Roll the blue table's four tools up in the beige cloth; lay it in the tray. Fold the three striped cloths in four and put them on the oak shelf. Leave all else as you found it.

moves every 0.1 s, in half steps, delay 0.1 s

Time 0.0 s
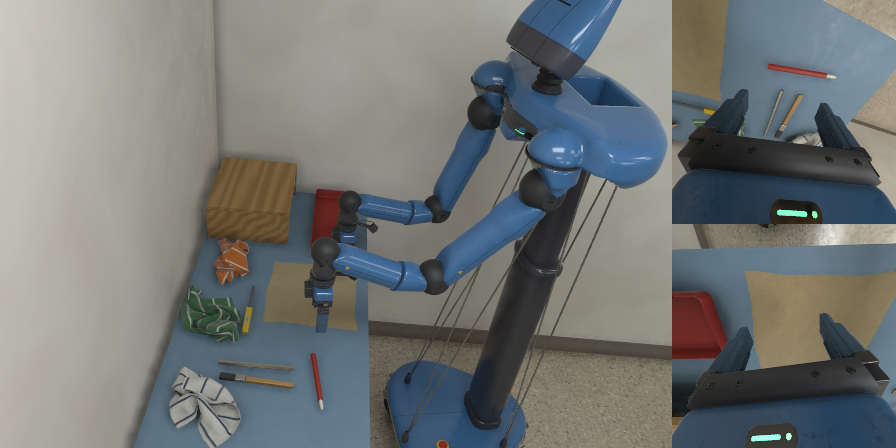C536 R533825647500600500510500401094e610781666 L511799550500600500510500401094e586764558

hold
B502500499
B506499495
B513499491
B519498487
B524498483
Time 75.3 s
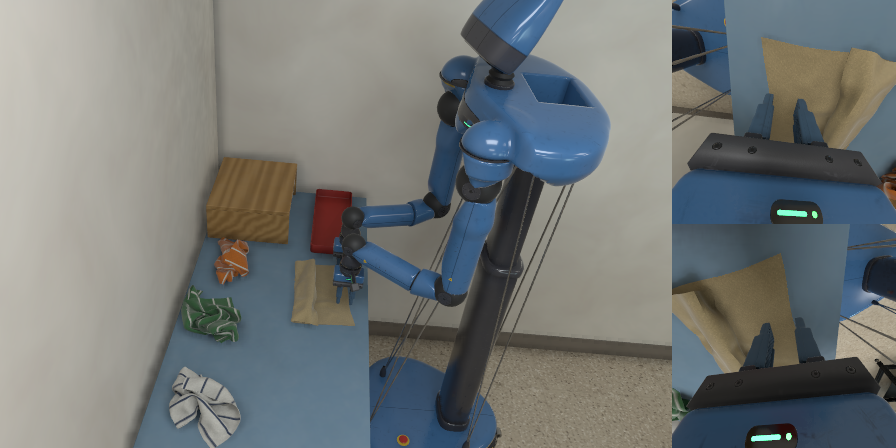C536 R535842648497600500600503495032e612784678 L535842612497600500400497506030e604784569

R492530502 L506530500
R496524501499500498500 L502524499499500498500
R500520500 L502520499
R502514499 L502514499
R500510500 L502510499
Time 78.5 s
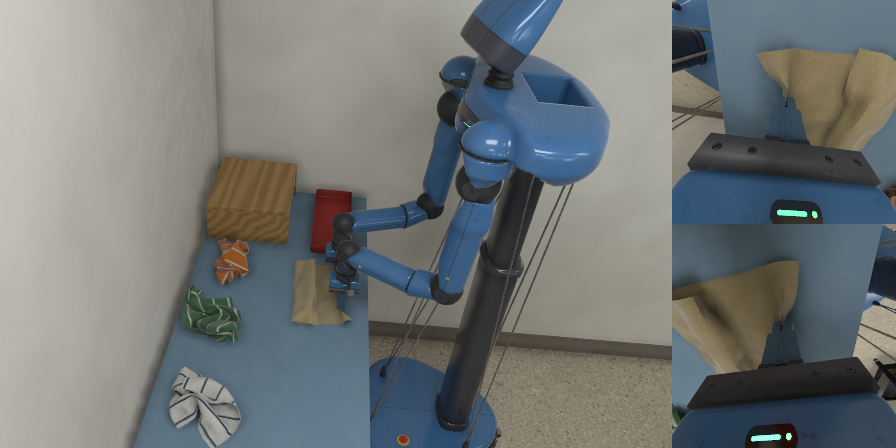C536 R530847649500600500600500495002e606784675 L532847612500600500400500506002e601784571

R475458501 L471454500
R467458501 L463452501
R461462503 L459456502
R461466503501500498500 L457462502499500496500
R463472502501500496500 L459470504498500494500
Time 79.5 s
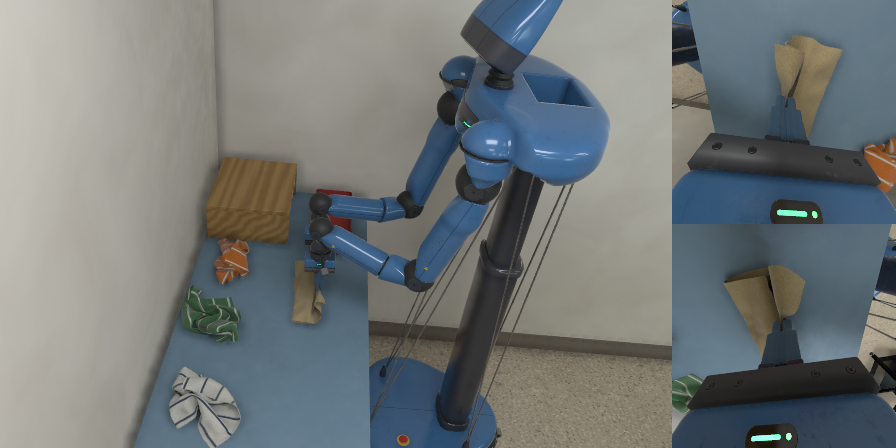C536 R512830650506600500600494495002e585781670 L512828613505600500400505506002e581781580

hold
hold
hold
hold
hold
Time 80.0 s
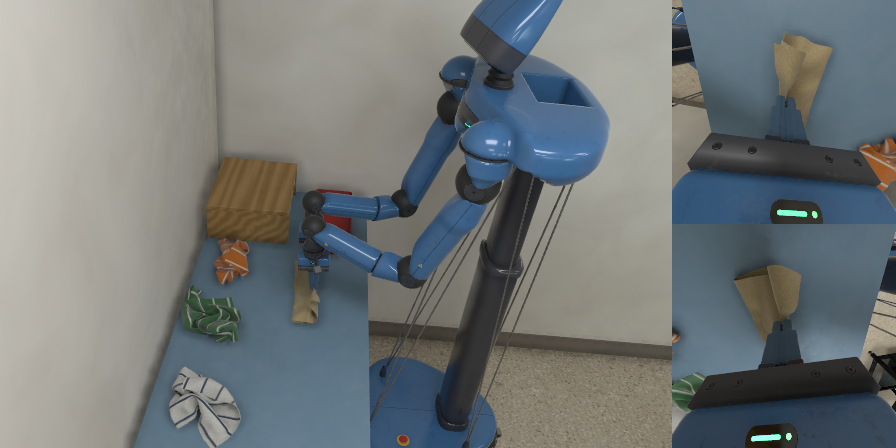C536 R509829650507600500600493495002e582780670 L509827613507600499400507506002e577780581

L498500501
hold
hold
hold
hold
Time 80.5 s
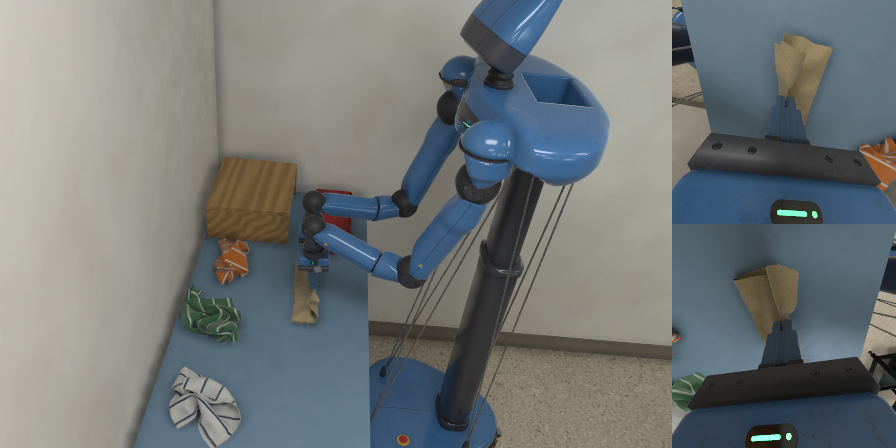C536 R509829650507600500600493495002e582780670 L509827613507600499400507506002e577779581

hold
hold
hold
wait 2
R494492502 L494492500
R488484501 L487486500
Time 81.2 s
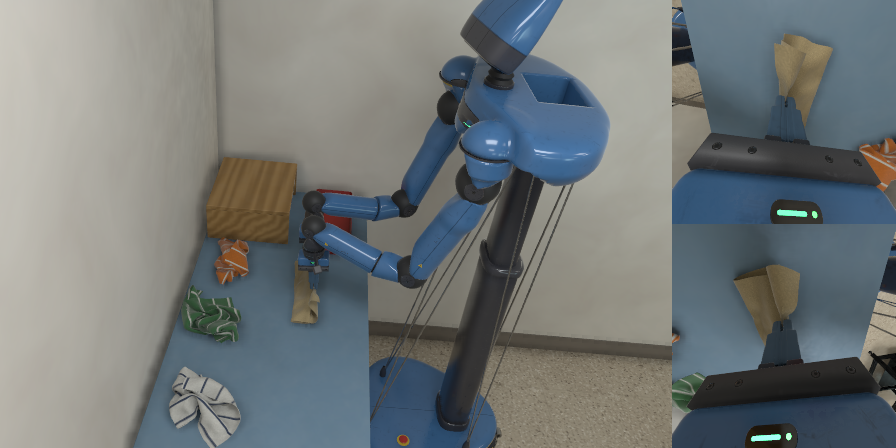C536 R509829650507600500600493495002e582780670 L509827613507600499400507506002e577780581

R484482501501500502500 L485484500501500502500
R484484501 L484484503
R485484500 L486484502
R486484502501500502500 L485486500
R486484502 L485486500501500502500
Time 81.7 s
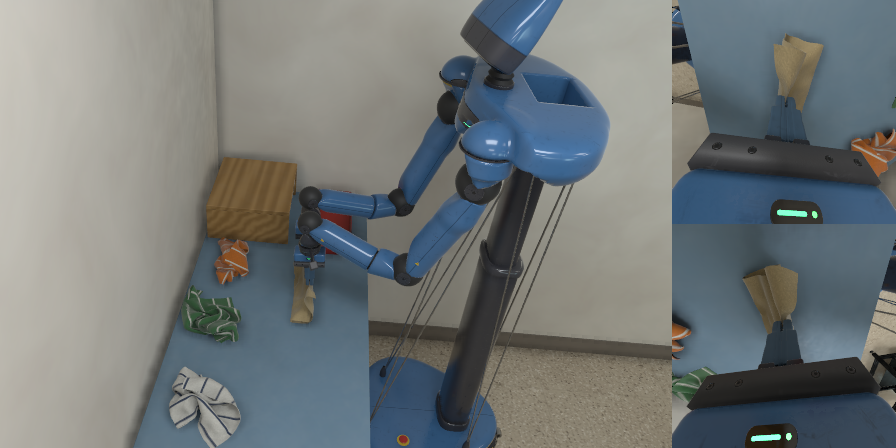C536 R505825650506600500600494495002e578778669 L505823613506600500400506506002e574778582

R485484500 L485484500
R487484500501500502500 L487486500501500502500
R488486501 L488486501
R488486501 L488486501501500502500
R488486501499500502500 L488486501
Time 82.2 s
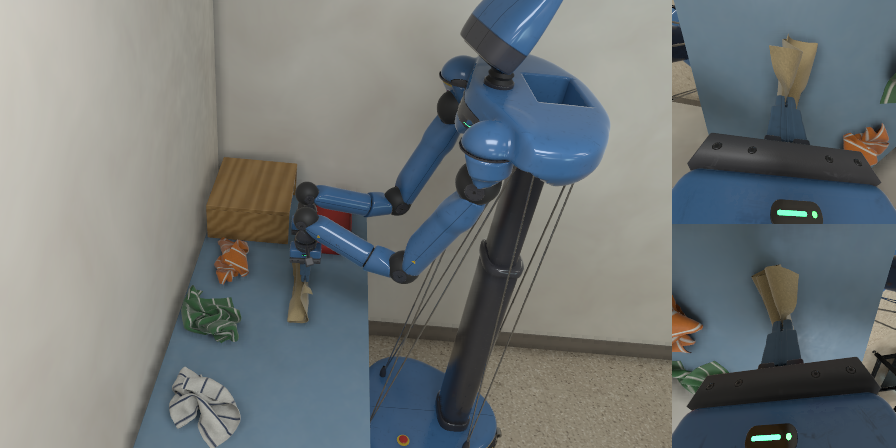C536 R501820651504600500600496495002e574777668 L501819613504600500400504506002e570777583

R492492500
hold
hold
hold
hold
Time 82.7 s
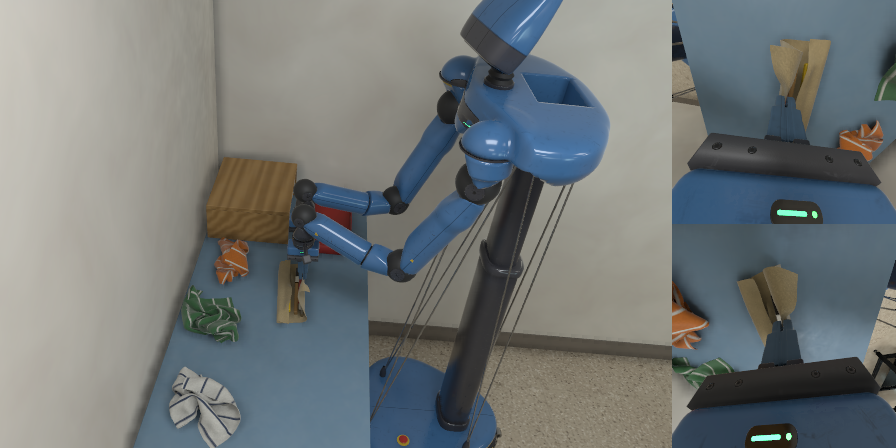C536 R499819651503600500600497495002e574777668 L499818614504600500400504506002e569776583

hold
hold
hold
hold
hold
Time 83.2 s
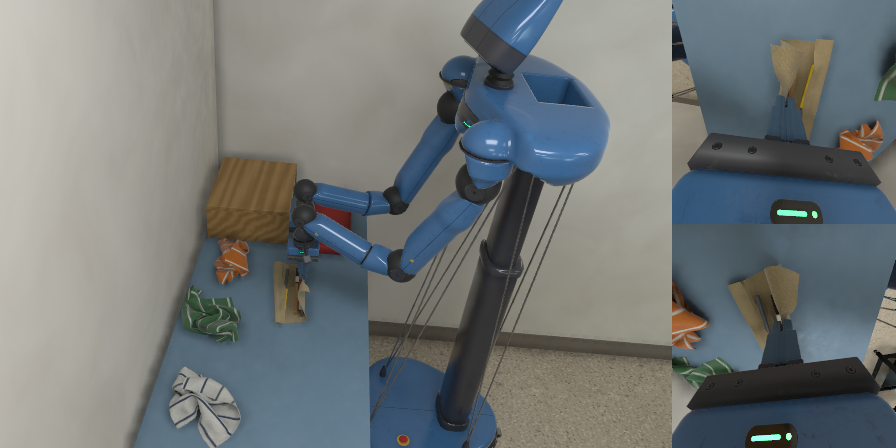C536 R499819651503600500600497495002e574777668 L499818614504600500400504506002e569776583

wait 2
R516504499501500502500 L516504499499500502500
R533508499501500504500 L533508499499500504500
R541512498501500504500 L541512496502500506500
R543514498501500504500 L541514496501500504500
R541518496 L541518498
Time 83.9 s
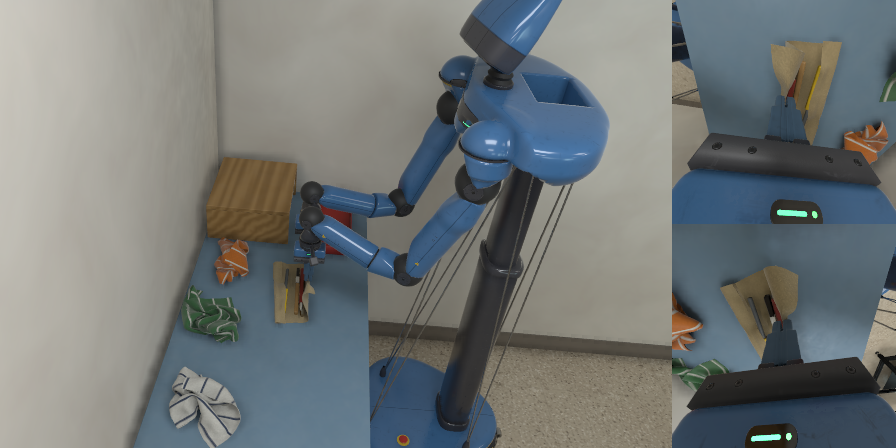C536 R505821650501600500600499495002e580779669 L505820613501600500400501506002e576779582

R541522496 L541520498
R539524499 L541524498
R539528499 L541526498
R539528497 L541528498
R539528497 L539528497
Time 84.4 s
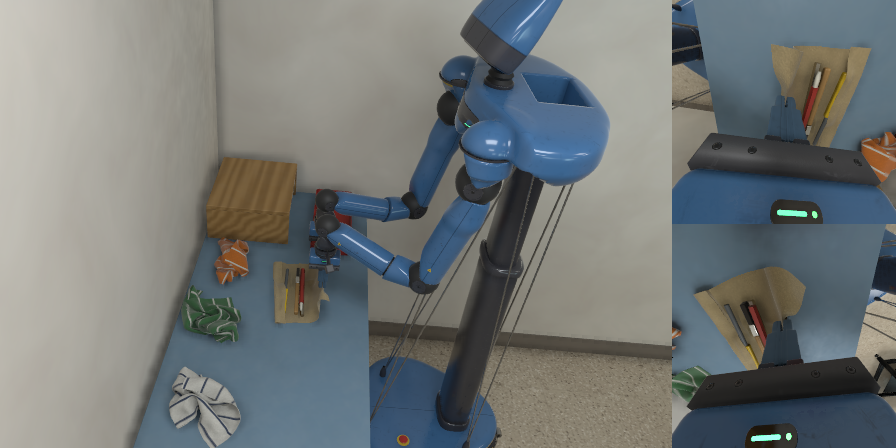C536 R517828650500600501600500495002e594783672 L518826613500600500400500506002e589783577

R535530498 L537532498
R531534499 L533534499
R527536498 L529536498
R525536499498500501500 L527538498
R525534499 L527538498
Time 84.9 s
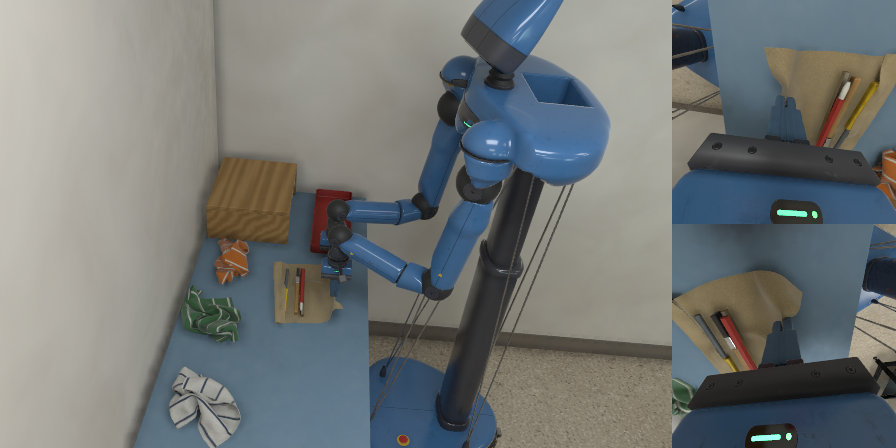C536 R525836649500600501600500495002e601784674 L526835612500600500400500506002e596784574

R525532499 L525536499501500502500
R522530498 L522534498
R518528499 L520532498
R516528499 L518532499
R515524500 L515528500
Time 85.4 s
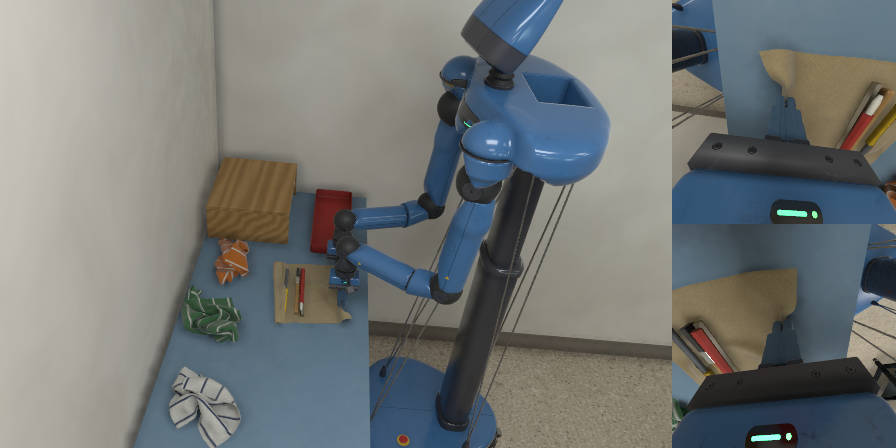C536 R532845649500600500600500495002e607784676 L533845612500600500400500506002e601784571

R508514500 L508516500
hold
hold
hold
R500500500500500500518
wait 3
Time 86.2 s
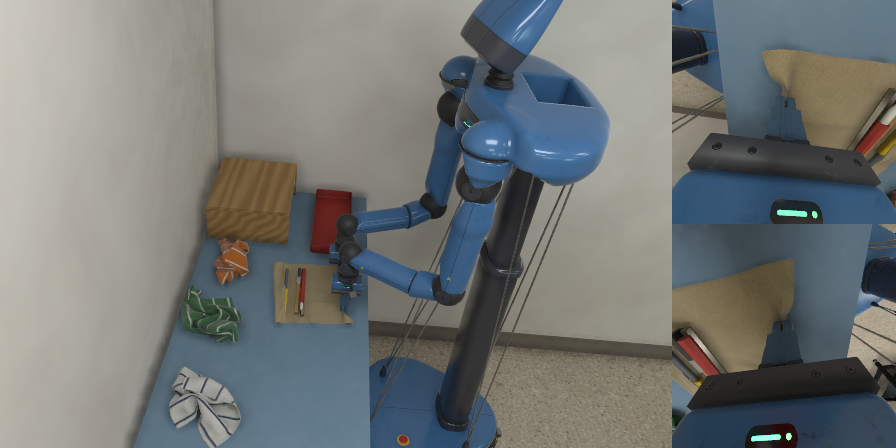C536 R533849649500600500600500495002e609784676 L535849612500600500400500506002e603784570

hold
hold
hold
hold
R500484500
R498468501
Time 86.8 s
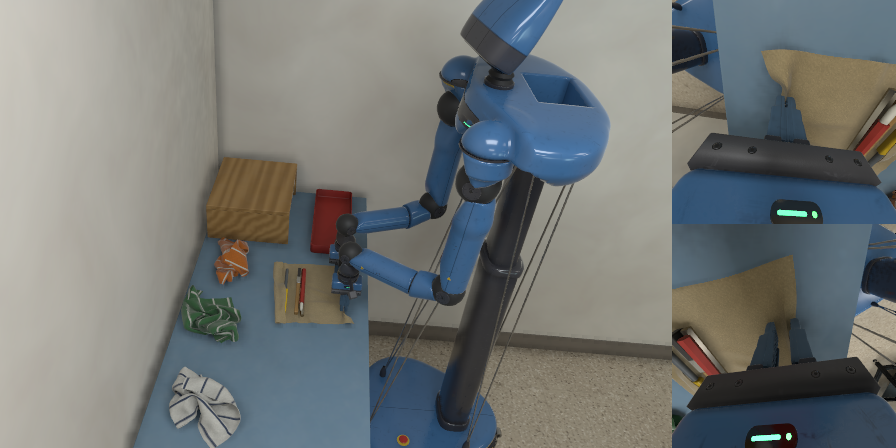C536 R533848649500600500600500495020e609784676 L535849612500600500400500506002e603784570

R496466499
R492472500
R480478502
R468482503
R453484503500498500500
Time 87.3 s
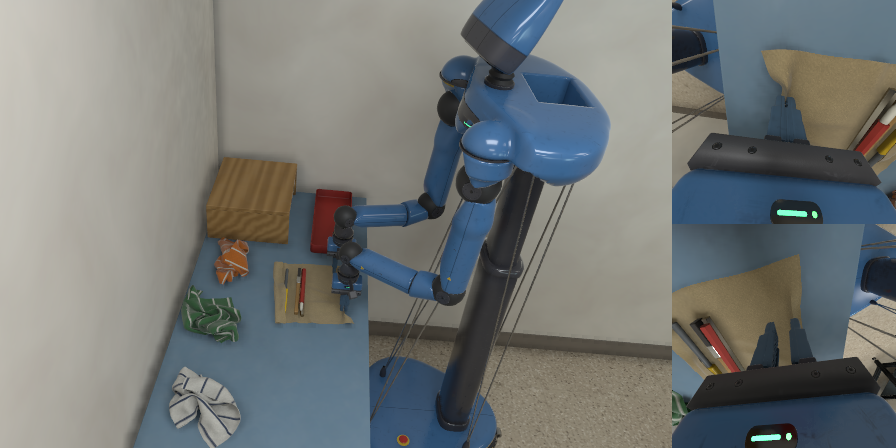C536 R529840649500600500600500495020e605784675 L535849612500600500400500506002e603784570

R439484505500498500497
R431488506
R424490506502498499500
R426492505
R429494506
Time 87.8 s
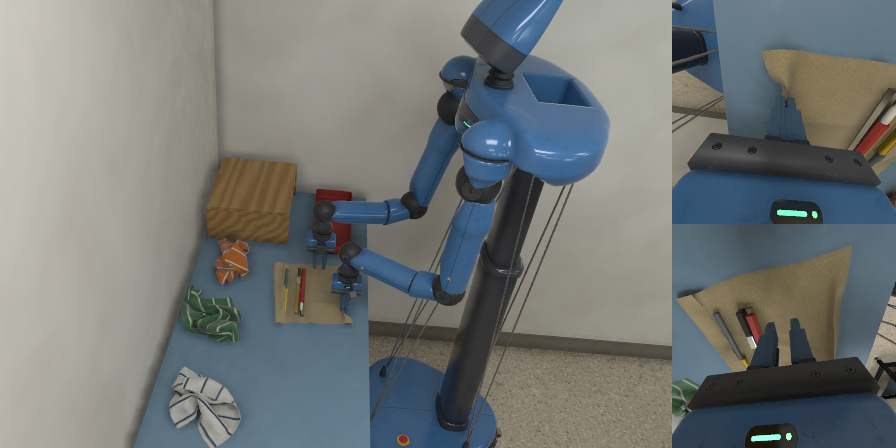C536 R510837651501600500600499497017e587781671 L535849612500600500400500506002e603784570

R431500506499498502500
R435506505
R435514507
R437520506
R451522504
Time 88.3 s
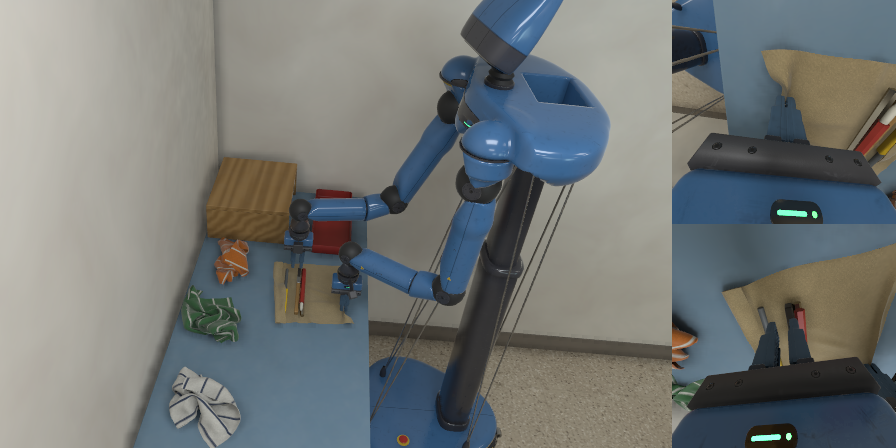C536 R493840652500600500600500498017e573776669 L535849612500600500400500506002e603784570

R467520501
R484520501
R496518501500498500500
R500518500
R502518499
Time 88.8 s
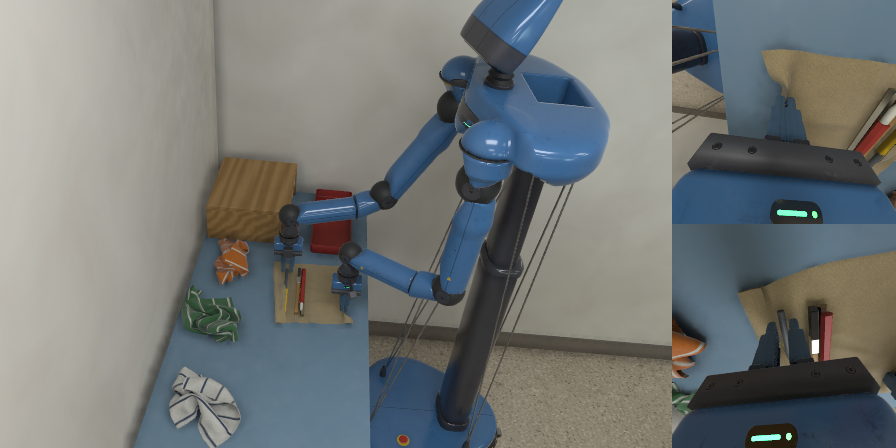C536 R487845653500600500600500498017e564771668 L535849612500600500400500506002e603784570

R502518499
R500518500
R500510500
hold
hold
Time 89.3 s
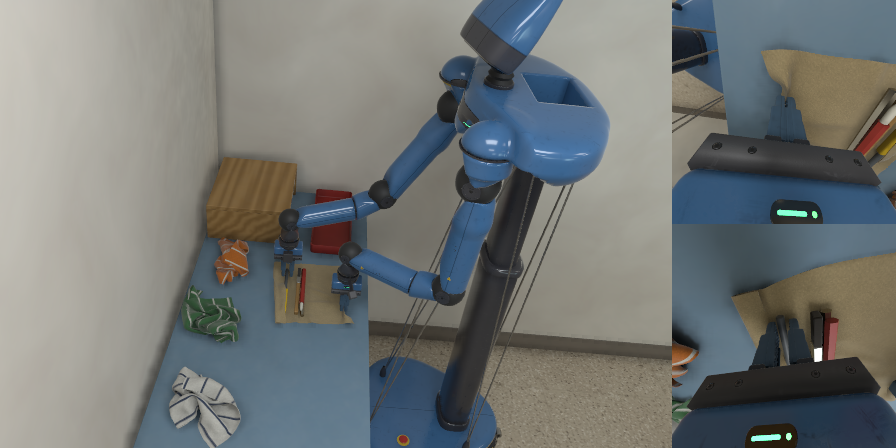C536 R487850653500600500600500498017e563771667 L535849612500600500400500506002e603784570

hold
R500500500500500500493
hold
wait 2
R500498500500500500496
hold
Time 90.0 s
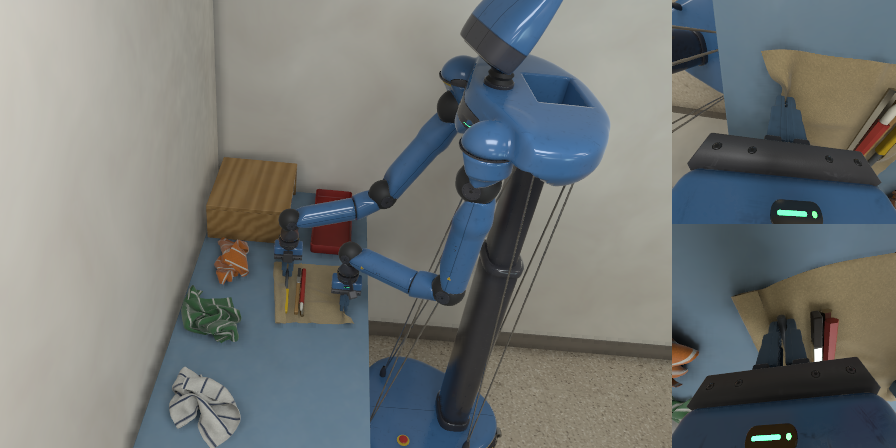C536 R487850653500600500600500498010e563771667 L535849612500600500400500506002e603784570

R500500500500500500497
R500500500500500500497
R500498500500500500497
R502498499500500500497
R502500499500500500497
R500500500500500500497
R500500500500500500497
R500500500500500500497
R492498500501500502497
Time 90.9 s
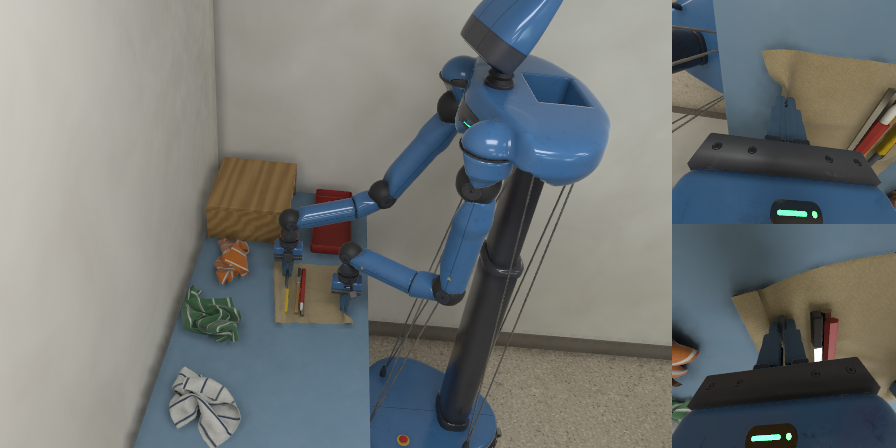C536 R487850653500600500600500498010e563771667 L535849612500600500400500506002e603784570

R480496502501500502497
R473496502501500502497
R473498502501500502497
R475498501499500504497
R475498501500500506497
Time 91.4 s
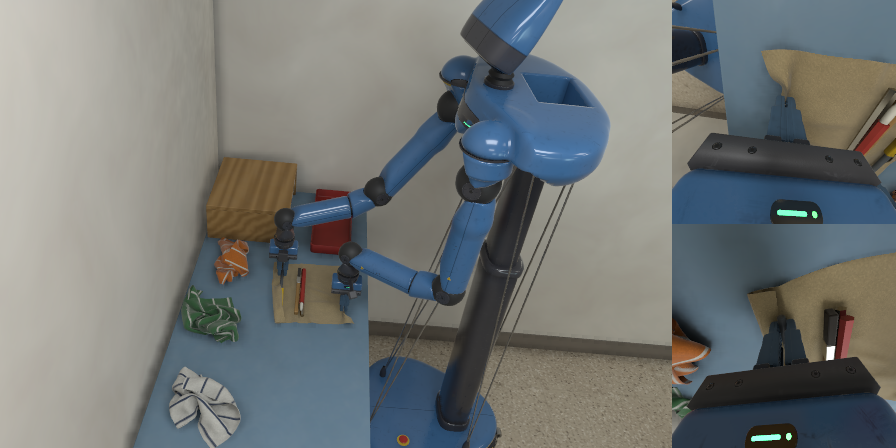C536 R481849653498600500600502498010e557767667 L535849612500600500400500506002e603784570

R475498501500500508497
R475498501500500508497
R473496502500500508497
R473498502500498508497
R475498501500498508497
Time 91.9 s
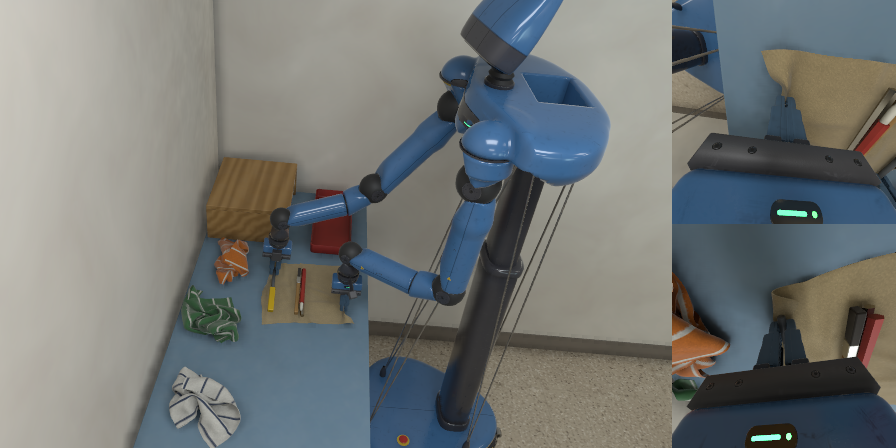C536 R474849653492600501600508499010e554764666 L535849612500600500400500506002e603784570

R475498501500500506497
R476498503500500506500
R476498503500498508500
R485498500
hold
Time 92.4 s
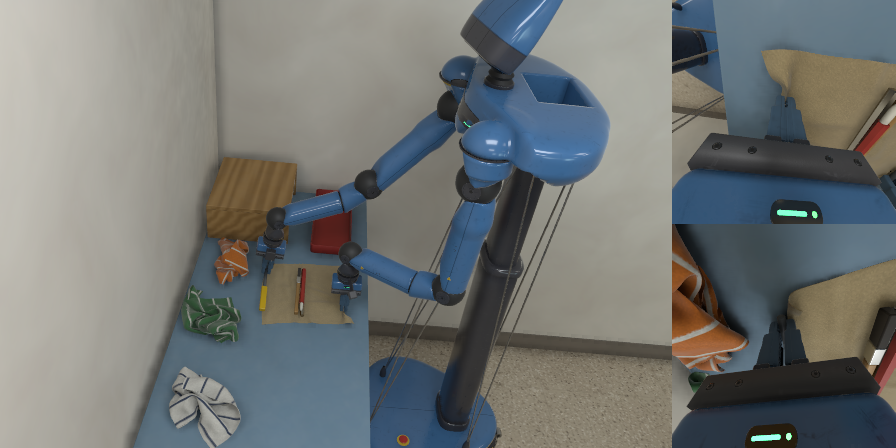C536 R467849654485599501599515500010e549760666 L535849612500600500400500506002e603784570

hold
R502484499499502498500
R506468500499502496500
R510466499499500496497
R516474499501500496497
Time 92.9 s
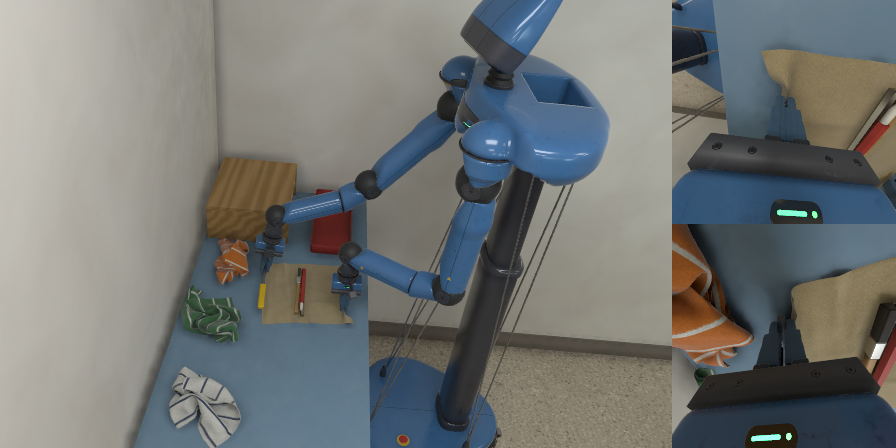C536 R467845654486599501599514499010e551762666 L535849612500600500400500506002e603784570

R523480500500502494497
R533488499500502492497
R543490498498502492497
R553492497498502492497
R553494497500502492497
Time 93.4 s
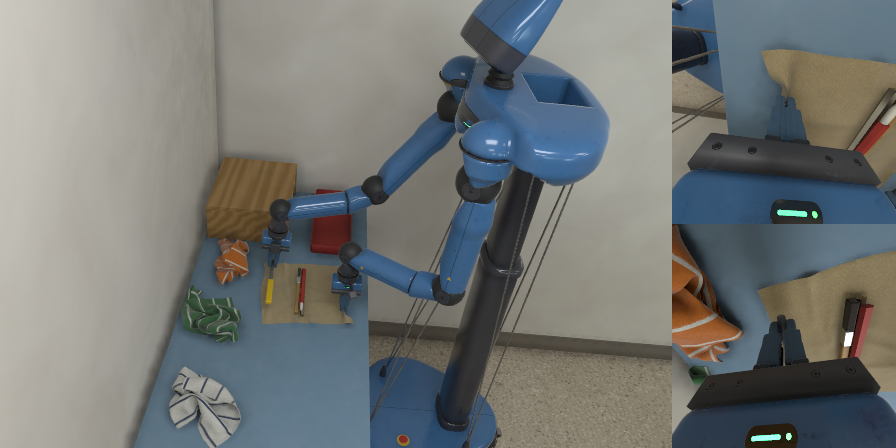C536 R476840653492600500600508498010e560769667 L535849612500600500400500506002e603784570

R551496495500500492497
R547500497500500494497
R541504498503500495497
R537506498503500497497
R535506498503502497497
